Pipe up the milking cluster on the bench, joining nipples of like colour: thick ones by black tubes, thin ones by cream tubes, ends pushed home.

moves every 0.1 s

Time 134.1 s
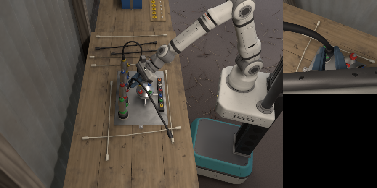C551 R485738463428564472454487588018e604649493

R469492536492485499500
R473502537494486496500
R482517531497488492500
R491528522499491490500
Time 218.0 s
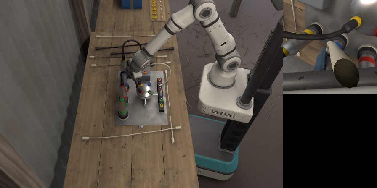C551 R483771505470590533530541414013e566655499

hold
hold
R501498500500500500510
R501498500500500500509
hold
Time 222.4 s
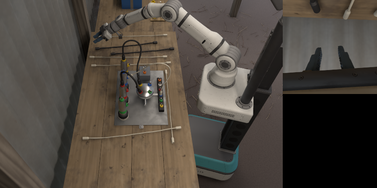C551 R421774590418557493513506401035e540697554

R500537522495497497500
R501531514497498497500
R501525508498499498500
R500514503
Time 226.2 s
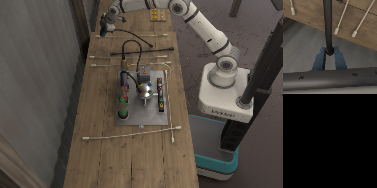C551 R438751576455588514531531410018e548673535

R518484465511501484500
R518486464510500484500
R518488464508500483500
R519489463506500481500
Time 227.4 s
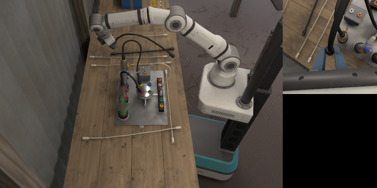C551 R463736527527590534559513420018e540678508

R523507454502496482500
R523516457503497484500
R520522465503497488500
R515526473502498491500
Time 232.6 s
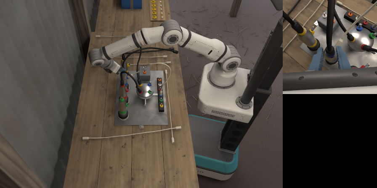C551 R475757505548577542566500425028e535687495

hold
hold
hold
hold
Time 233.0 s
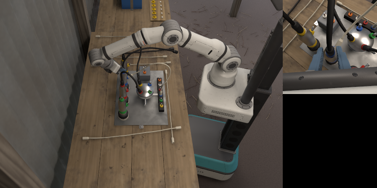C551 R475757505548577542566500425028e535687495

hold
hold
hold
hold
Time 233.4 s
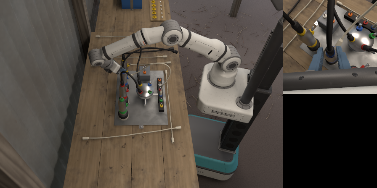C551 R475757505548577542566500425028e535687495

hold
hold
hold
hold
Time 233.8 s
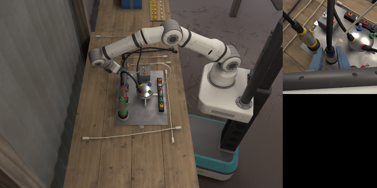C551 R475757505548577542566500425028e535687495

hold
hold
hold
hold
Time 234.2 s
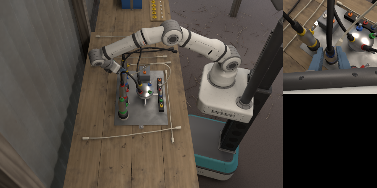C551 R475757505548577542566500425028e535687495

hold
hold
hold
hold
R494492494
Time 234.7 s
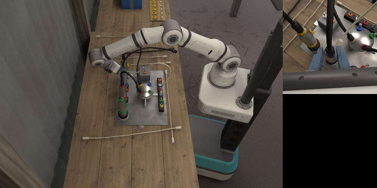C551 R475757505548577542566500425028e535687495

R489482490500499499519
R492467491498494498500
R499454497496489497500
R507445503494485497500
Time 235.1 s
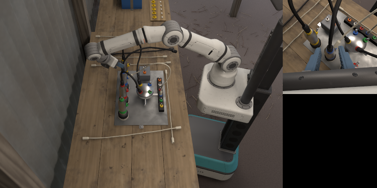C551 R473741502546577544574494433042e535686493

R511446505493483496500
R514450506493483495500
R516454506493483495500
R518458506493482495500
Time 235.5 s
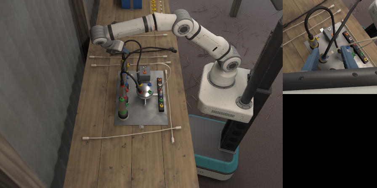C551 R479720504539580546588483455047e545673495

R519461506493482495500
R519463507493482495500
R519465507493483495500
R520467506493483495500
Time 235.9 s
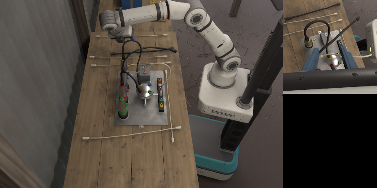C551 R487705507533582547595473481047e557661497

R521469506493482495500
R520470506493482495500
R520470507493483495500
R520471507493483495500
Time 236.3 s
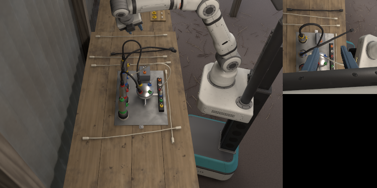C551 R496692510526585546594466510047e570653500

R521472507493482495500
R522474508493482495500
R523476509493483495500
R525479511492483495500
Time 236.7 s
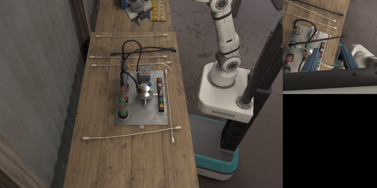C551 R505682514520588543585462538047e582646503

R527483513492483495500
R528487515493482495500
R529491516493482495500
R529497517493483495500
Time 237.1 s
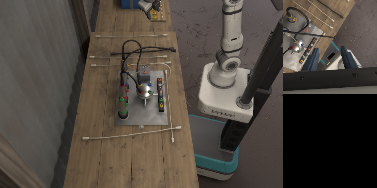C551 R517677520516591537569463562047e597642507

R529501518493483495500
R528506518493482495500
R527510519493482495500
R526514519493483495500
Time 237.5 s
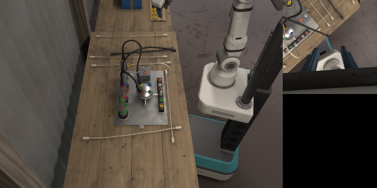C551 R529680528513594531547466582047e612639509

R525518518493483495500
R523522516493482495500
R522526514493482495500
R519530512493482495500
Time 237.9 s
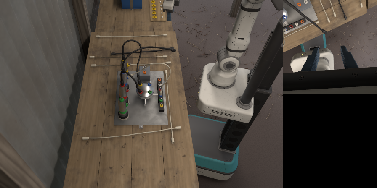C551 R539691535512596525522473594047e622639509

R516534510492483495500
R513537508492483495500
R510540505493482495500
R507543503493482495500
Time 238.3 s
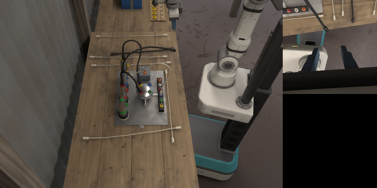C551 R544705538514597518498482598047e626639508

R506546501493482495500
R505550501493482496500
R505552501493483496500
R505550501494485496500
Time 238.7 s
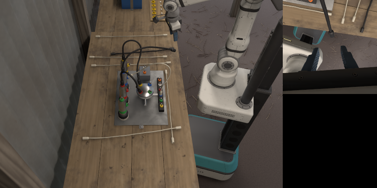C551 R546729538517598511469495595047e621639509

R504545500495488497500
R504537500496492498500
R504528501498495499500
R502516501
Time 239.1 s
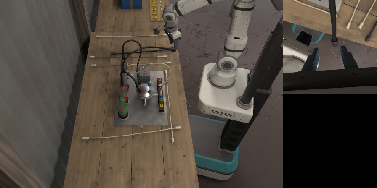C551 R547742539519598508459500591047e614639511

hold
hold
hold
hold
R499509507500498499500
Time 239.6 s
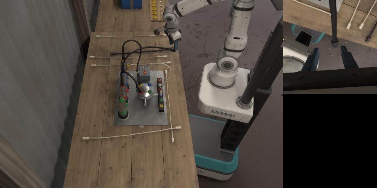C551 R547744539518598508458500591047e613639511

R498517512500496499500
R498520512500496499500
R500516507
R503514502501499500500
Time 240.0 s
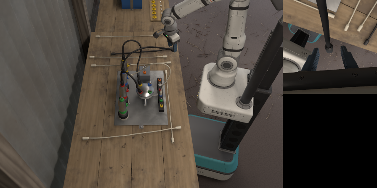C551 R547751543519598509454501589047e607640513

R502513501
R501509500
hold
hold
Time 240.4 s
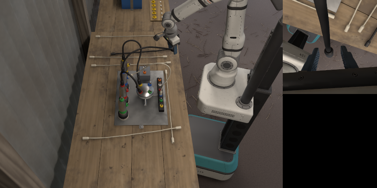C551 R547755543519598510454500589047e605640514

R500499500500500500460
R500500500500500500460
R500500500500500500460
R500500500500500500460
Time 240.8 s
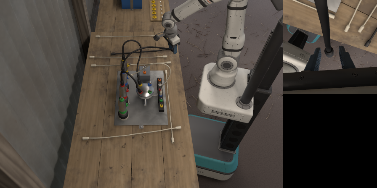C551 R548755543519598510454500589034e605640514

R500499500500500500466
hold
hold
hold
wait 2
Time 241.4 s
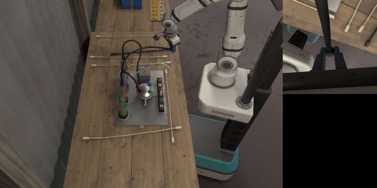C551 R548755543519598510454500589017e605640514

R498493498501498501500
R496486496503497504500
R496484493505494508500
R496486492507491511500
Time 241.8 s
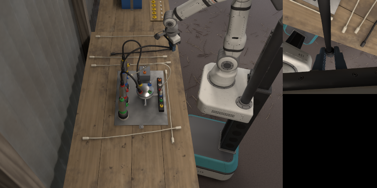C551 R546750541513598515450493586017e612639512

R494487491508489512500
R494488491508489513500
R494488490508489514500
R494489490507489515500
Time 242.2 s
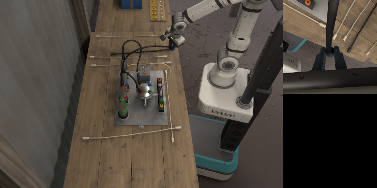C551 R544745538491596527440473575017e626639508

R492490489506489515500
R489490489505489515500
R481485489504489516500
R474480489504490516500
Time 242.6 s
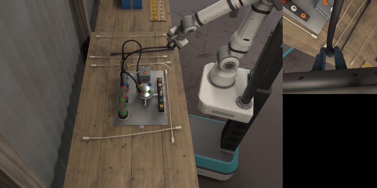C551 R539740533465588532438453563017e639641508

R469478489503490517500
R469479488502489517500
R470479487501488516500
R470480486500488516500
